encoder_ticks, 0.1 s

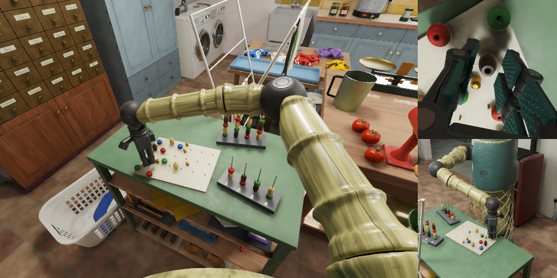R joints 94 1 74 83 96 75 -38, 701 259 48, 1 0 -100, 88 48 0, 30. Torso joints 626. Base. Head 0 43. Camera 134 0 681, 74 0 -68, 0 -100 0
3118,2056,2891,2993,3138,2902,1620,30,626,0,0,2048,2049,2533

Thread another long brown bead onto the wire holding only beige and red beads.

3114,2055,2888,2990,3134,2898,1619,30,627,0,0,2048,2049,2533
